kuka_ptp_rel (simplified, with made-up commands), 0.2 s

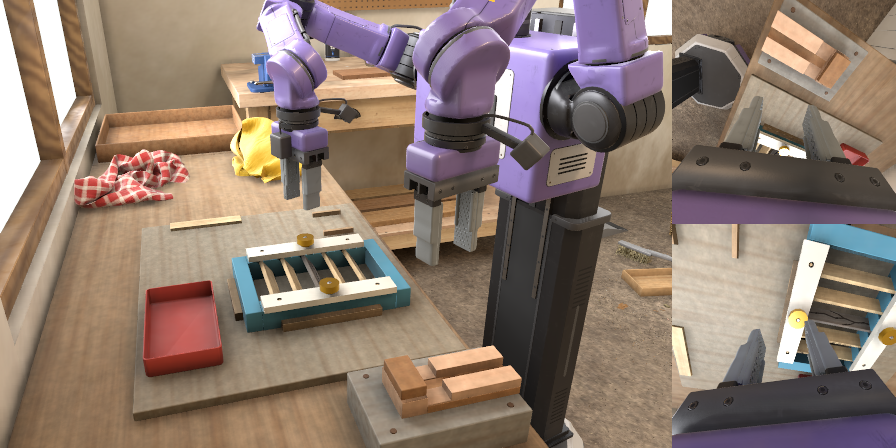R joints 116 26 71 105 -41 -93 91, 441 -42 938, 0 0 -100, -17 99 0, 48. L joints 169 -7 -17 116 30 -66 -88, 424 322 1005, -1 0 -100, 100 10 -1, 48. Torso joints 684. Base. Camera 813 788 1309, -42 -80 -42, -88 47 -1

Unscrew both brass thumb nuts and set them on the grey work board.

R: PTP_REL {A1 1.57, A2 -0.68, A3 -2.04, A4 0.09, A5 0.27, A6 2.73, A7 9.27}
L: PTP_REL {A1 -0.64, A2 3.41, A3 6.33, A4 0.24, A5 -6.33, A6 3.45, A7 -14.85}
